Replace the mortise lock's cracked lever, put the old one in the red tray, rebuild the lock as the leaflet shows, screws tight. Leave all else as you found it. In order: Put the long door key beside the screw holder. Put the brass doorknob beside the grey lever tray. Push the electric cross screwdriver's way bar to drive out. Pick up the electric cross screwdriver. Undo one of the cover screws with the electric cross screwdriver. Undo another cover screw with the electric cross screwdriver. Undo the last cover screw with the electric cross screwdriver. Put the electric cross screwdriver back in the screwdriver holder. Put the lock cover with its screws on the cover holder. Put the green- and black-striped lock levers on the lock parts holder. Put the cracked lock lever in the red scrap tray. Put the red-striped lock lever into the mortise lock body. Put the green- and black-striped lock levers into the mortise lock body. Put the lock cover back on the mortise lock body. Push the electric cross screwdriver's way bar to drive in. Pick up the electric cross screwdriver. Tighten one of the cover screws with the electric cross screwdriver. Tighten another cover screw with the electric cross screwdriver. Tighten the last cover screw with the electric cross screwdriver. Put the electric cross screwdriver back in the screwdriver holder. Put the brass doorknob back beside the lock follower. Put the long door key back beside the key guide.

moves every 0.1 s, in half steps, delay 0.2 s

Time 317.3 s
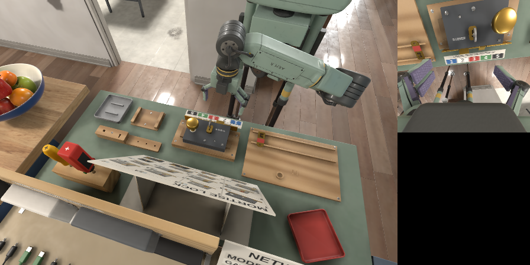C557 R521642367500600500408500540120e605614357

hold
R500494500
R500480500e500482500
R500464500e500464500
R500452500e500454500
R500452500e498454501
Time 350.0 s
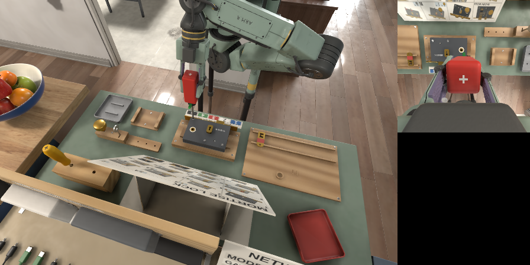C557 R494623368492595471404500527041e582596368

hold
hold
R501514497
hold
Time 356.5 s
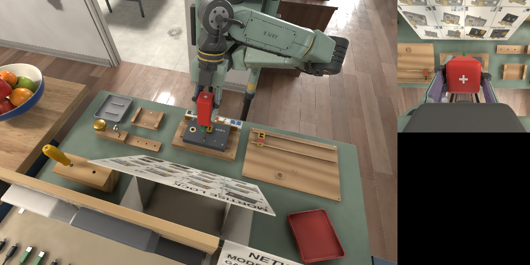C557 R505622345492595470404500527041e592601376

R499516498
hold
hold
hold
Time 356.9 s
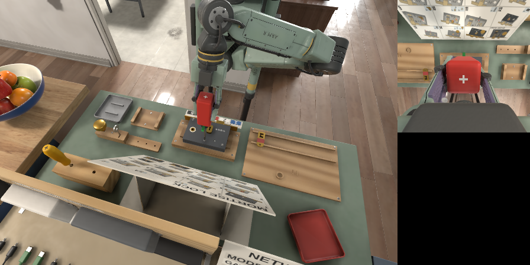C557 R505622345492595470404500527041e592601376

hold
hold
hold
hold
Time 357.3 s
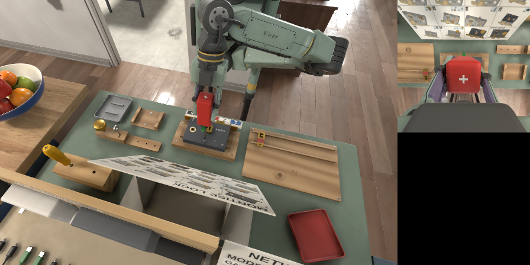C557 R505622345492595470404500527041e592601376

hold
hold
R499502498
R502488499
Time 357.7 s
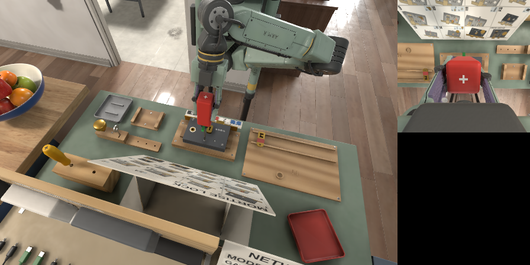C557 R505622345492595470404500527041e592601376

R507476496
R518470495
R540478490e522500527
R559490483e537500551
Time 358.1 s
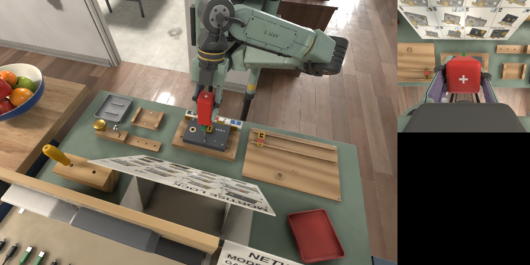C557 R506620344492596471404500527041e591600376

R559498483e535504551
R547502486e527502545
R529510491e517496536
R512514498e511494524
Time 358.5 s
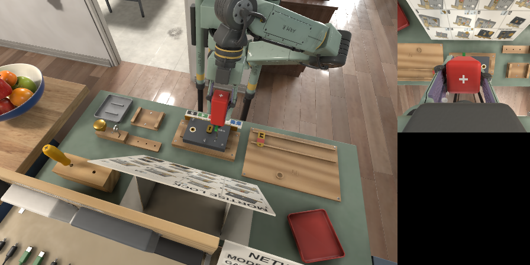C557 R518617341492595471404500527041e599601386

R504512500e505496513
R502506499
R500502500
hold
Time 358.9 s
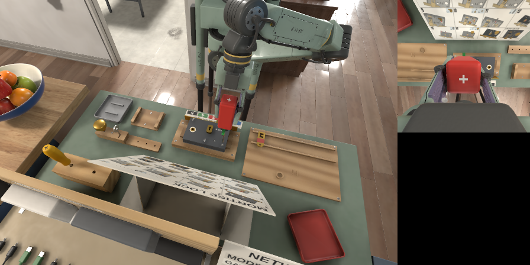C557 R521620340492595471404500527041e600601389

hold
R501504502
R501512502
R503514501
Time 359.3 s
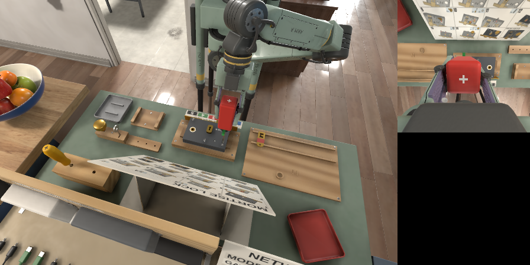C557 R521620340492595471404500527041e600601390

R502514499
R500514500
R500516500
hold
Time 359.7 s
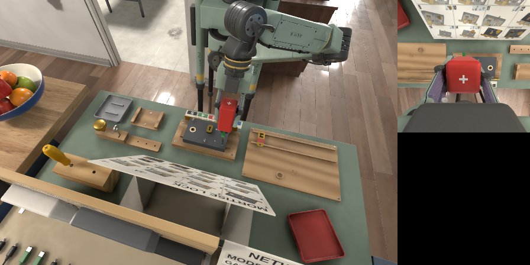C557 R521623340492595471404500527041e601603390

hold
hold
hold
hold
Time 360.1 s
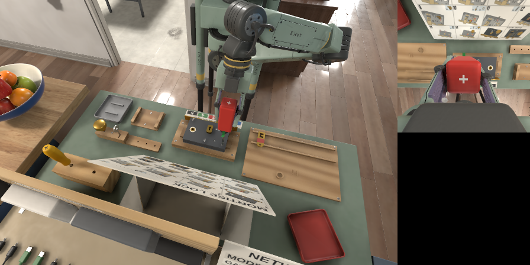C557 R521623340492595470404500527041e601603390

hold
hold
hold
R501516497
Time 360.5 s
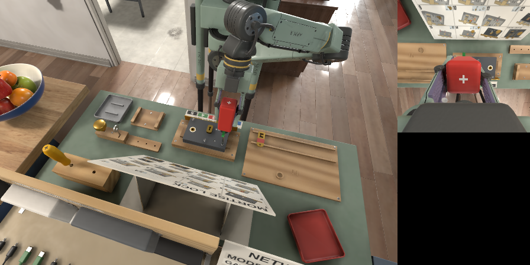C557 R521623340492595470404500527041e601603390

hold
hold
hold
hold
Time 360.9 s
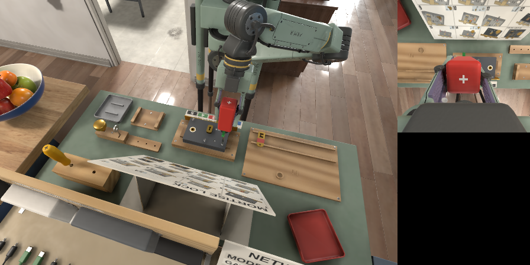C557 R521623340492595470404500527041e601603390

R501516497
hold
hold
hold
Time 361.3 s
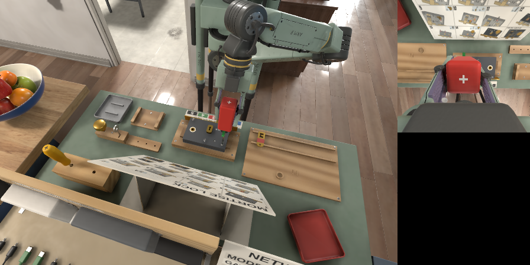C557 R521622340492595471404500527041e601603390

hold
hold
R501516497
hold
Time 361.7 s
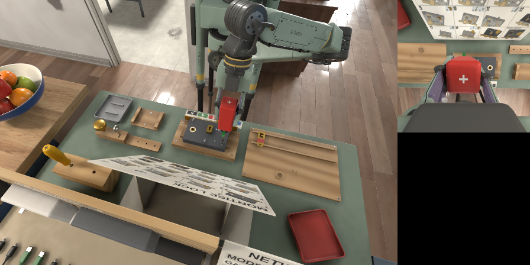C557 R521622340492595470404500527041e601602390

hold
hold
hold
hold
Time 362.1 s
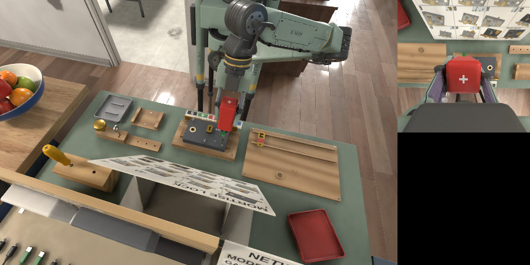C557 R521622340492595470404500527041e601602390

R499516498
hold
hold
hold
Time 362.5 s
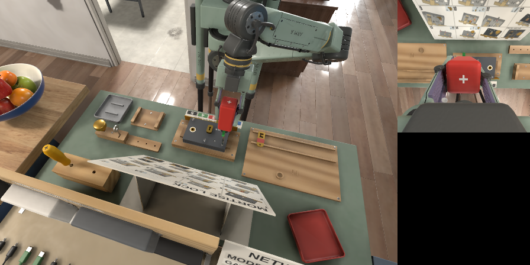C557 R521622340492595470404500527041e601602390

hold
hold
hold
hold
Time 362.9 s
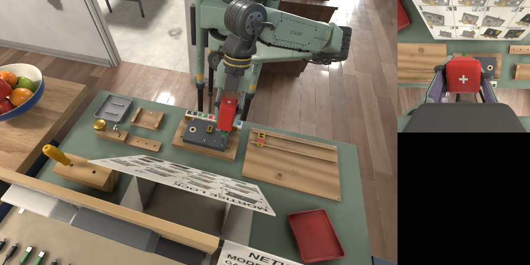C557 R521622340492595470404500527041e601602390

hold
hold
hold
R500500500
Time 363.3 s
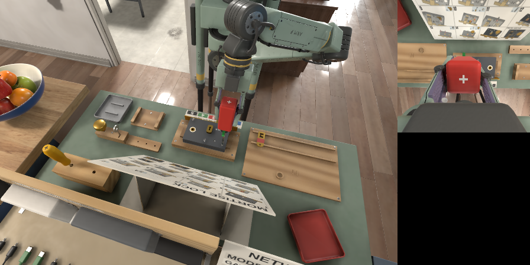C557 R521622340492595470404500527041e601602390

R499486498
R494470501
R484464504
R459476504499500498500
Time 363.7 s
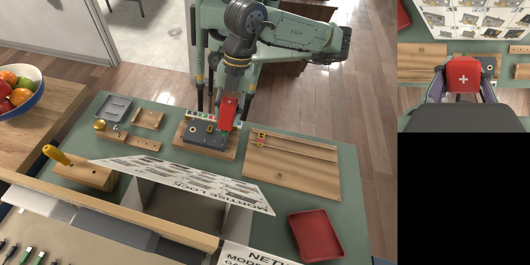C557 R521620339492596471404500527041e601602389

R434492504
R414498509e447474440
R401496511e435472435
R394496510e424464441
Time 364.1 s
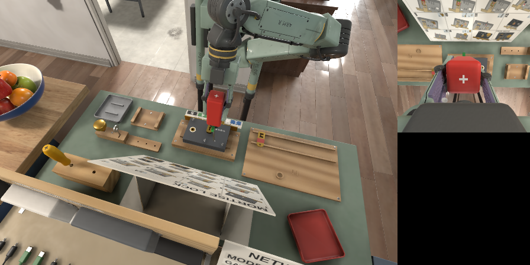C557 R510616341493596471404501526041e594595385

R396498509e420476437
R398498510e413494425
R396498509e404496429
R396498509e400496438
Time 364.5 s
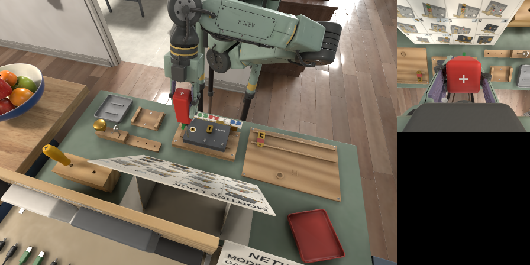C557 R488616343493596471404501527041e579588371

R396496507498498501500e397494449
R397494495498492501500e391498455
R400496484498486501500e392500466
R405496468499478503500e399490482
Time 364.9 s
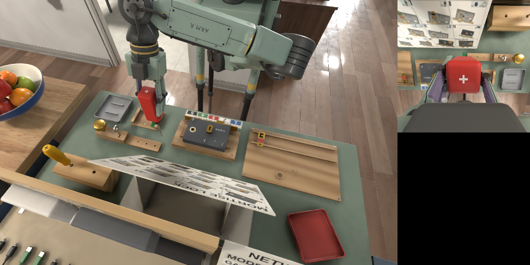C557 R465616344494596471403501525041e556587357

R413494454499470503500e401496486
R419492444498466501500e397508486
R426496440498466501500e402506497
R428494439498464501500
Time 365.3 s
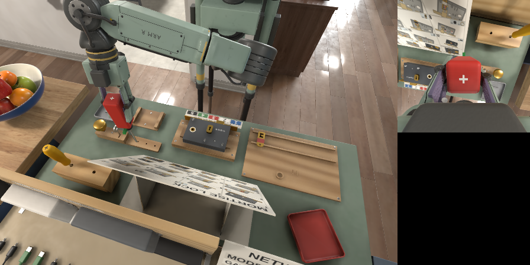C557 R444615336499596471400501507041e533586351

R428492439496462502500
R429492441496464502500
R431494440496466502500
R442496448498470501500
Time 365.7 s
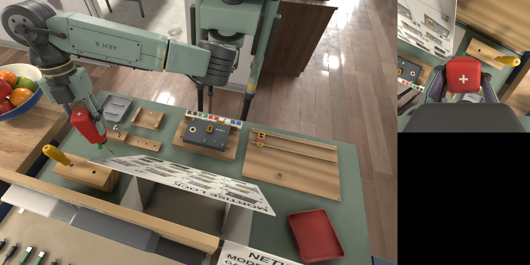C557 R426614322508596472403502476041e504587354

R455500459498476501500
R474508473496486500500
R490514485496492500500
R499512494
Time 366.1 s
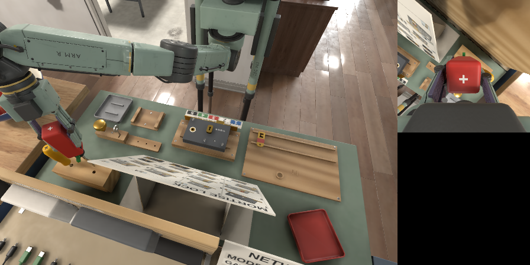C557 R416614313513596474409501459041e485591360

R501506497
R502502499
hold
R500498500
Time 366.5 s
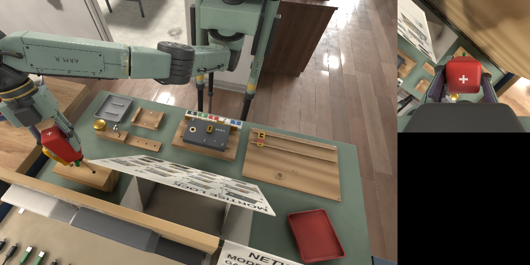C557 R415617312513595473409501458041e485592359

hold
hold
R500504500
R498512501
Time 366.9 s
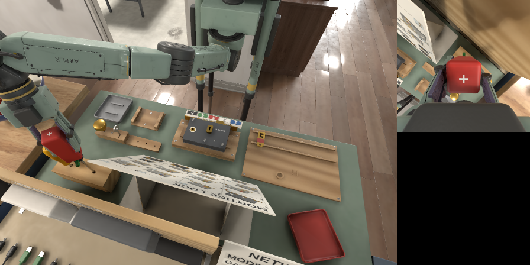C557 R415617312513595473409501458041e485592359

R498516501500498500500
R498514501500494500500
R500514500501486502500
R500516500500478500500
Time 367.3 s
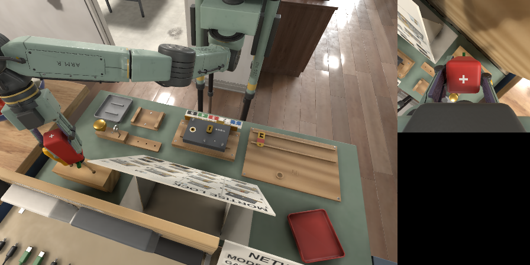C557 R415619312514595473410501457041e486593358

R500522500500470500500
R500524500500466500500
R500524500500466500500
R500526500500468500500
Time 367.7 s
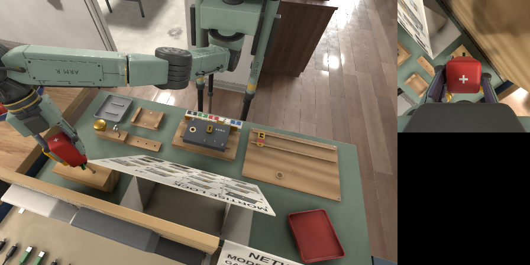C557 R415624312518596476419501441041e484595358

R500526500500468500500
R500524500500466500500
R500522500500468500500
R500520500499472498500
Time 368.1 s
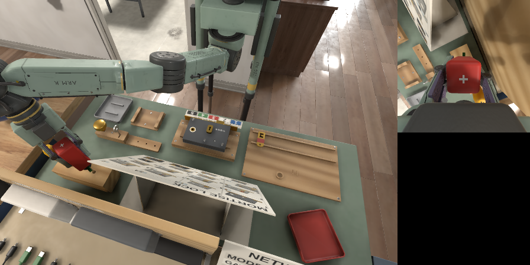C557 R415630312523596482436501423041e480598359

R501514502500480500500
R501508502500488500500
hold
R500500500502498499500
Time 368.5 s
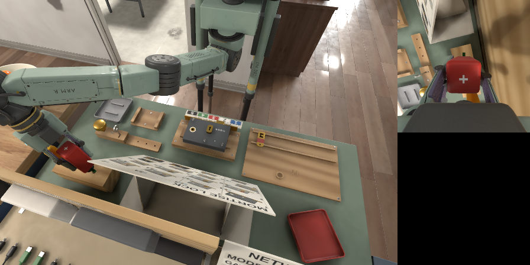C557 R415634312526596486452500412041e476602359

hold
hold
hold
hold
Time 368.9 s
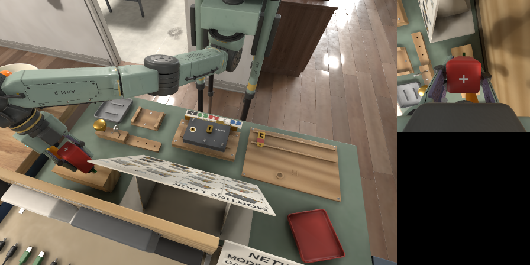C557 R415635312526596487453501412041e475602360

hold
R502498504
hold
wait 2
R501500502500500500528
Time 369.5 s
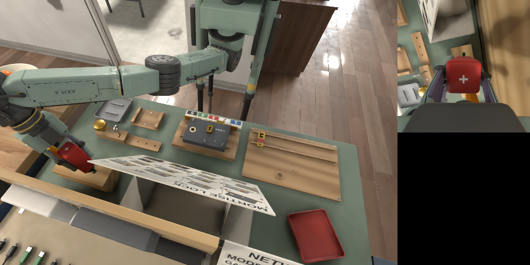C557 R415635312526596486453500412041e476602359

hold
hold
hold
hold
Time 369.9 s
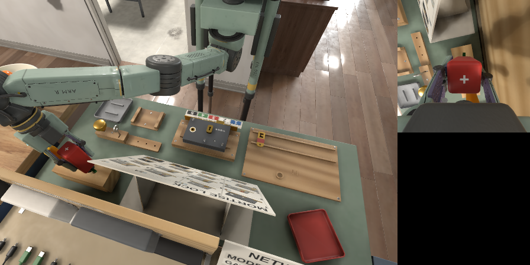C557 R415634312526596486453500412048e477602359

hold
hold
hold
R500498500500502500511
R500490500499508498500
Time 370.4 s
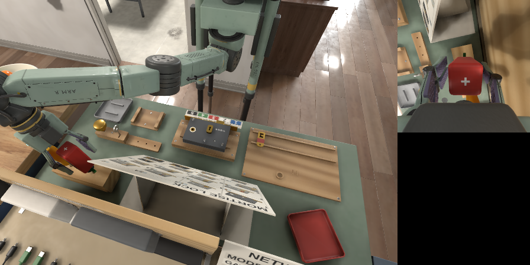C557 R415635312526596487453500412069e476602359

R502480499499516498500
R500470500500526500500
R500462500500532500500
R501456502497534499500
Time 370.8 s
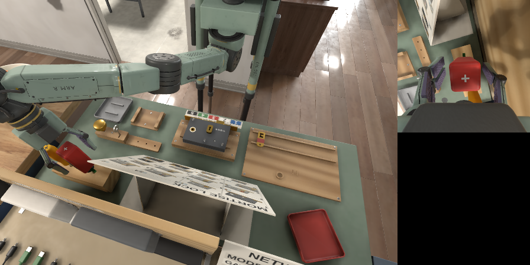C557 R415632312526595484446501416080e477601360

R500458500497536499500
R502458499499536498500
R502458499499536498500
R500456500497536499500
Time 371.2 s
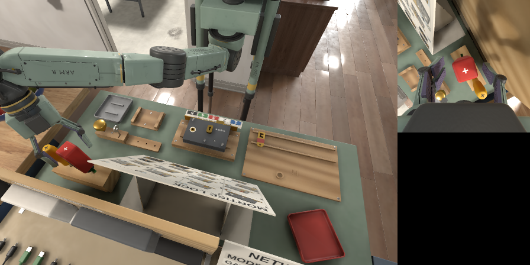C557 R415623312521595477425500434080e480596360

R506462503500536500500e531470499
R520472512503534501500
R539484526504532503500
R562494542506534503500
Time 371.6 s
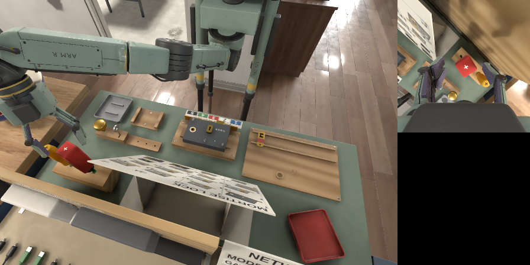C557 R417613313513595471409500459080e488588360

R575502550510534501460
R583508552512532500460
R587518550512528500460
R590530544512522500460
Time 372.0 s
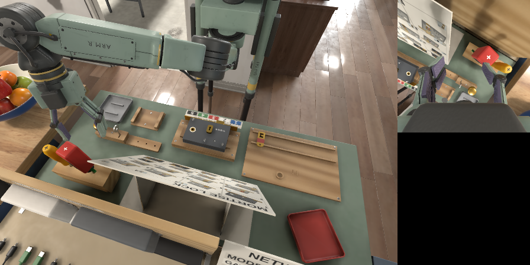C557 R430613322505596473402500480077e507585354

R592536539513516499500
R590540535512514498500
R590542535512512498500
R591544537512512498500
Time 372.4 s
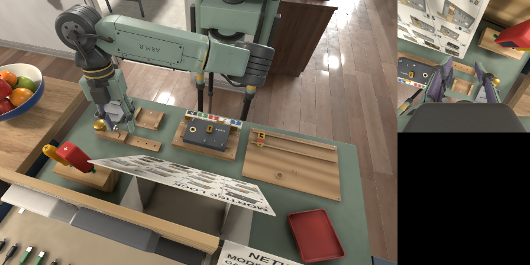C557 R451621332501598479400500498040e537588351

R590542535511512499500
R592544534511512499500
R592542534512512498500
R592542534511514496500
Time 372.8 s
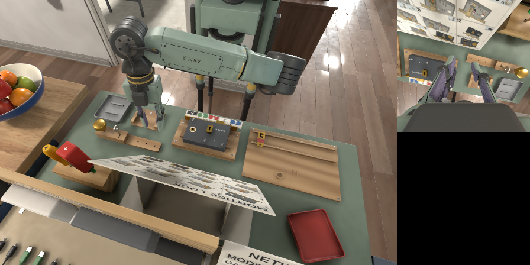C557 R468629339499599485400500507034e552594351

R589542533510512497500e587528539
R591544537511512499500e593520554
R590540535511512499500e591510566
R590540535511514499500e588520568
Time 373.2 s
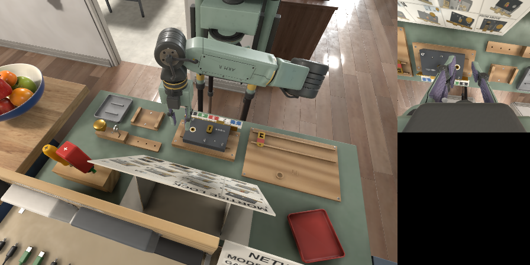C557 R488638347499600491401501516034e572603356

R580540529510512497500e574514569
R563540523508508498500e557514558
R541538516506504499500e538520536
R518534508
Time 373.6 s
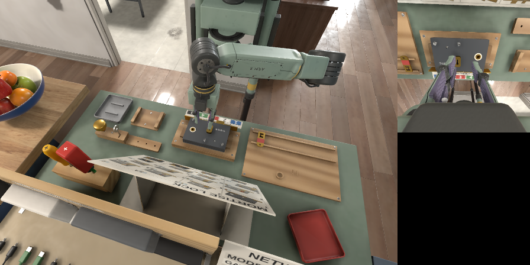C557 R506647354500600498403500526034e591607371

R505528502502502499500
R502516499
R500506500
R500502500
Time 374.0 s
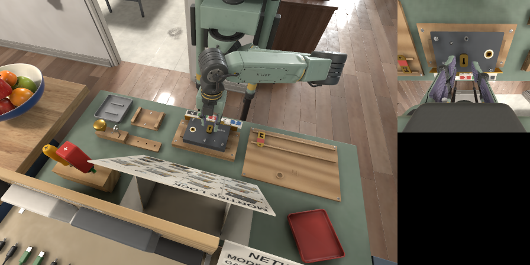C557 R510654356500600500404500528034e596611376

hold
hold
R500510500
R500522500
R500526500
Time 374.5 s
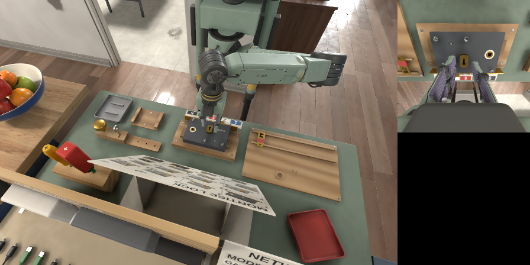C557 R510654356500600500404500528034e596611376

R500522500
R500514500
R500508500
hold
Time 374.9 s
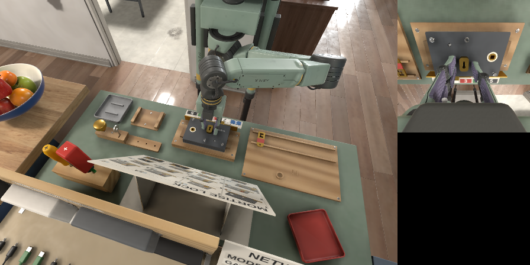C557 R510659356500600500404500528034e597614375

hold
R500504500500500500490
R500504500500500500490
R500504500500500500490
